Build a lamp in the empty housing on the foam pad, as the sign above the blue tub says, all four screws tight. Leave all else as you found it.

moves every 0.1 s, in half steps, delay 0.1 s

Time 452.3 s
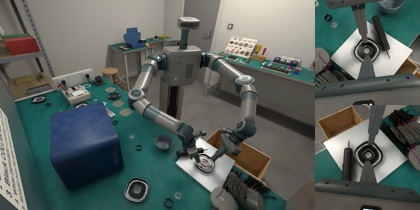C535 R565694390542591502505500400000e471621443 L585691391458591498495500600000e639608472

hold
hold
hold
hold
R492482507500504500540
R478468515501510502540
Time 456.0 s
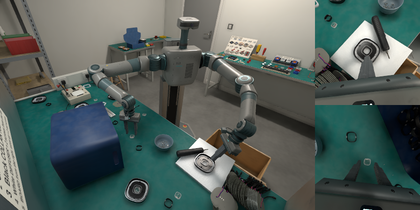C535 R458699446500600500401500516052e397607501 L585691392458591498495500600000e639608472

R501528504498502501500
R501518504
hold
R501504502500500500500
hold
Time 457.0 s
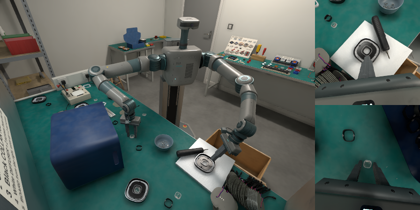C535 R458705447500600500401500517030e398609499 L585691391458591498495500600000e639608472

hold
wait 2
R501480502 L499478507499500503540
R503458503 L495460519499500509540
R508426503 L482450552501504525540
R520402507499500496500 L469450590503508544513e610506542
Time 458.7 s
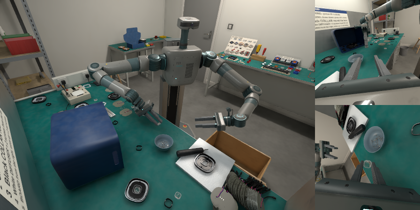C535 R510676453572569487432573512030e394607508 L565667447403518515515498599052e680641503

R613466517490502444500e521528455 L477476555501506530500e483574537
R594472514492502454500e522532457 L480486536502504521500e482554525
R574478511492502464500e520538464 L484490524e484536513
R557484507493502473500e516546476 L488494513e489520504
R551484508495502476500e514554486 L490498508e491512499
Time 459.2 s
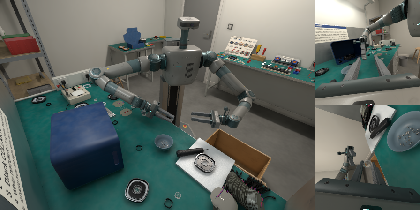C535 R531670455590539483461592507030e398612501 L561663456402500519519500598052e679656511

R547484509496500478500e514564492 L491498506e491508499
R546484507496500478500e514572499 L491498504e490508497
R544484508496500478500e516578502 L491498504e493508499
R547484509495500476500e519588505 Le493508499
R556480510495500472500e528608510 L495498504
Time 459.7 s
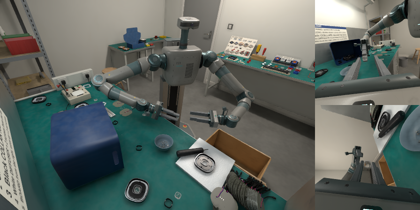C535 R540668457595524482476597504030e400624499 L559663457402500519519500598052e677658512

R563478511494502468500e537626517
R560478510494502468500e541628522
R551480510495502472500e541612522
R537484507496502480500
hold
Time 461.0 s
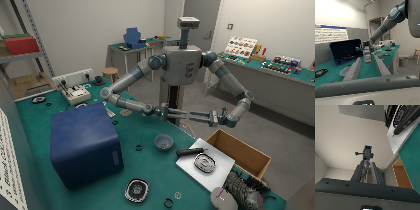C535 R553663458598501481499600500030e409652504 L558663457402500519519500598052e677659511

hold
L484500504e487514499
L471502507e474528500
L463504510
L469502508
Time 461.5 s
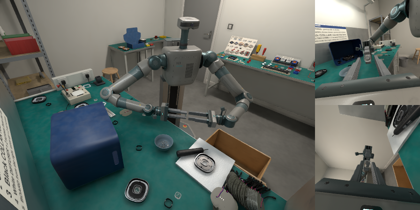C535 R553663458598501481499600500030e409652504 L555663458402500519519500598052e675661511

hold
hold
L499498503
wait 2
L501498502500500500476
hold
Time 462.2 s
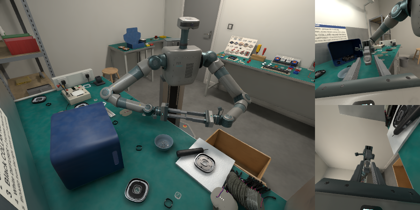C535 R553663458598501481499600500030e409652504 L552664458402500519519500598052e672663511

hold
hold
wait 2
R501498504500500500520
hold
hold
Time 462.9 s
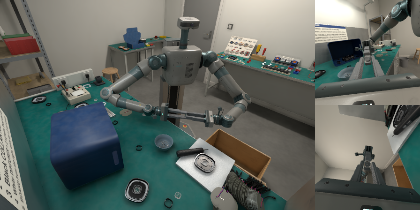C535 R553663458598501481499600500042e409652504 L552664458402500519519500598030e672663511

hold
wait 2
R488498503 L507498501
R466498507 L517498500
R440502500501500508500 L529502491496500495500
R415506487503500525500e445390509 L535506480493504488500
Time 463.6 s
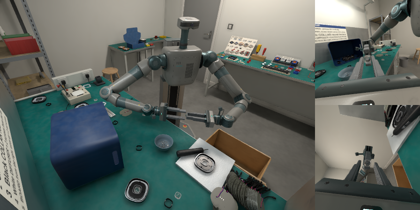C535 R550663459598501481499600500050e408651505 L553664458402500519519500598030e673663511

R400510471507498538500e441346491 L536512466490506480500
R394510461508500546500e450332488 L531518453486510471500
R393512459509500548500e461350499 L523524444481510464500
R393510459509500548500e470376510 L517524439479512459500
R383512454511500554500e476406520 L517530429475514450500
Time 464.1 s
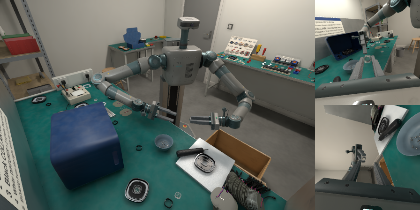C535 R530665453595527482473596505050e397625506 L559667449404518523525505597030e673654505

R367516448511502560500 L520536415472516440500
R370516449511504560500 L525540402467518434500
R387514455509504550500 L527542395465520430500
R423506470507502534500 L530542391465520430500
L532540390465520428500
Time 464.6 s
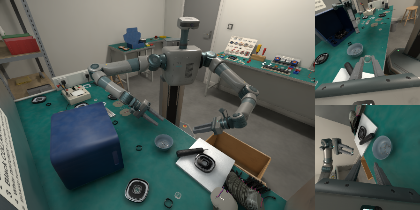C535 R506668443578561485440579511050e393609510 L563675431424560526540511591030e663634487

R485500495501500508500 L535538389465520428500e378394426
R498498501 L535534389463520429500
L536532386463520429500
L536530386463520429500
L534528392464520432500
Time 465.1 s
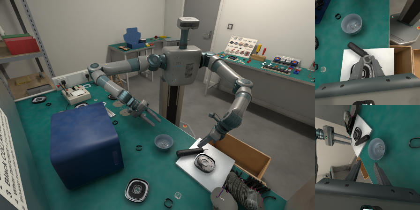C535 R503669442575565486436576512050e393608510 L570683408465592516558508581030e639615472

L532526401468518437500
L523526428475512454500
L514530460
L509526484
L506518498496502495500
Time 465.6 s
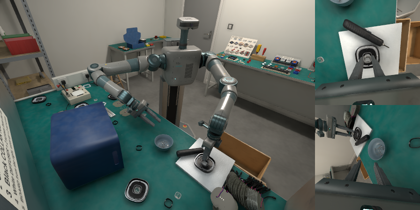C535 R503669442575565486436576512050e393608510 L574689392499600501566500575030e612610468

hold
hold
L500498504500500500500
hold
hold
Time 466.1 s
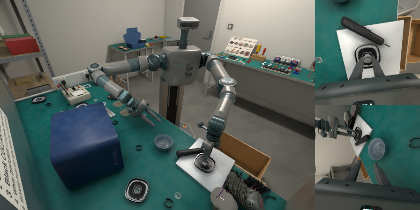C535 R503668442575565486436576512050e393608510 L574691391500600500567500574030e611611468

L501498504
hold
L501502504
L503516503500496500500
L505530502
L505534502500496500500
L505530502
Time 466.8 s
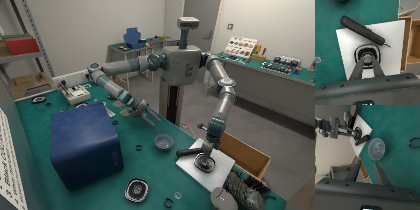C535 R503668442575565486436576512050e393608510 L575693391500600500566500575030e610613468

L503522503
L501514504
hold
L501502504
hold
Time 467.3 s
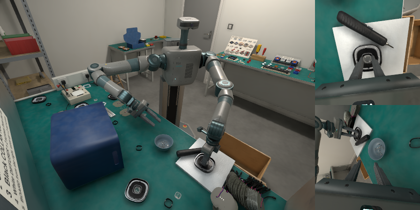C535 R503669442575565486436576512050e393608510 L575698391500600500565500576030e608616468

hold
hold
L501500504498500501507
hold
hold
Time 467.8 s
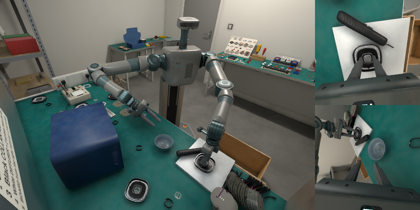C535 R503668442575565486436576512050e393608510 L575698391500600500565500576037e608616468

L501498504
L501486504
L501474504
L502474506
L502482506
hold
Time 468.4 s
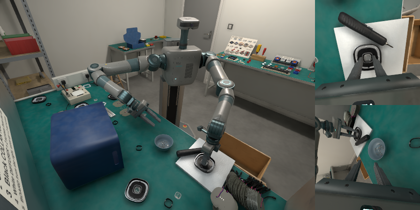C535 R503669442575565486436576512050e393608510 L575696391500600500565500576037e610615468

hold
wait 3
L502496506
hold
L502496506
hold
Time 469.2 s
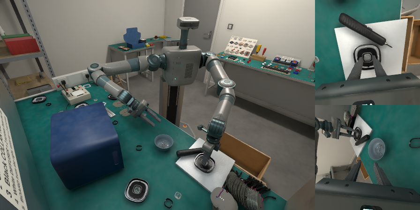C535 R503668442575565486436576512050e393608510 L575695391500600500565500576037e611614468

hold
hold
L501496504500500500463
hold
hold
hold
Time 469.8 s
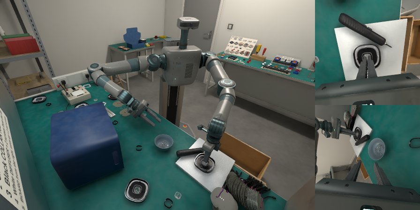C535 R503669442575565486436576512050e393608510 L575695391500600500565500576000e611614468

L501502504e485500500
L501512504
L501516504
L501518504
L501516504
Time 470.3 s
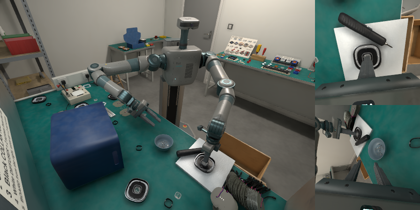C535 R503669442575565486436576512050e393608510 L575696391500600500565500576000e610614468

L501514504
L501512504
L501510504
L501514504
L501516504
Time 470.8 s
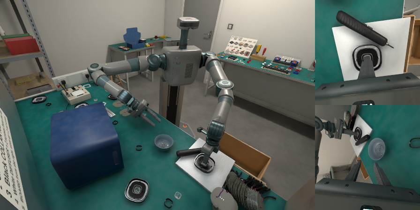C535 R503668442575565486436576512050e393608510 L575699391500600500565500576000e609616468

L500518504
L500522504
L500524504
hold
hold
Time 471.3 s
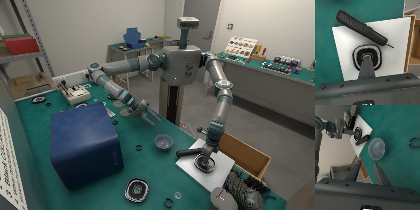C535 R503668442575565486436576512050e393609510 L575699391500600499565501576000e607617469

hold
L502526506
L502530506
L502534506
L501538504
L501542504
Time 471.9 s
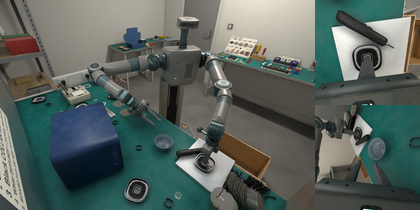C535 R503668442575565486436576512050e393609510 L575699391500600499565501576000e607617469

L501546504
hold
hold
hold
L500522504
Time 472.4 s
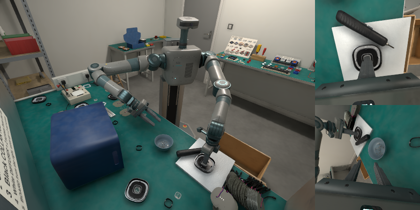C535 R503668442575565486436576512050e393609510 L575699391500600499565501576000e605617469

L500494504
L500468504
L500446504
L502442506
L501458508
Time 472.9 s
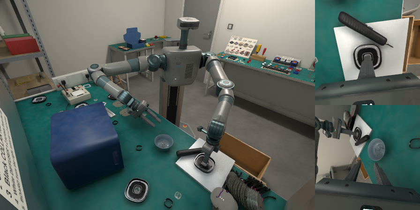C535 R503669441575565486436576512050e393609510 L575695390500600500565500576000e609615468

L503482507
hold
hold
hold
hold
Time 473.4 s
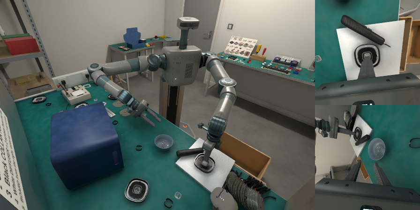C535 R503668442575565486436576512050e393608510 L575691391500600500565500576000e611612468

hold
hold
Re500496494
hold
hold
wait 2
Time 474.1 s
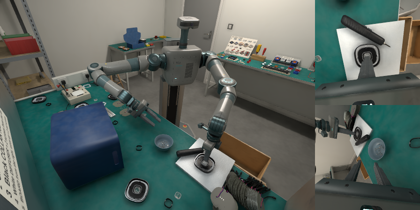C535 R503668442575565486436576512050e393607510 L575691391500600500565500576000e611612468

Re502494495 Le491504499
hold
hold
hold
hold
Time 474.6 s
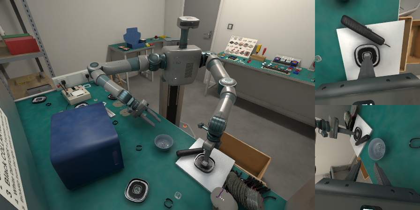C535 R503668442575565486436576512050e393606510 L575691391500600500565500576000e611612468

Re502494495 Le489504500
hold
hold
hold
hold
